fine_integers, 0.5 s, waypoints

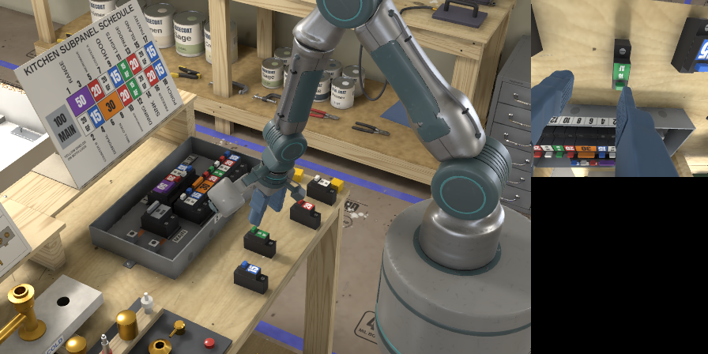R 486 23 958, 26 5 -96, 20 98 10, 57. Base. Camera -151 1102 2065, 39 -68 -62, -87 -49 0
48572,2262,95772,3045,28636,1087,5717,0,0,0

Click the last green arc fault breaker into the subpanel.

49842,2967,95659,17318,24827,206,5717,-5,7,2
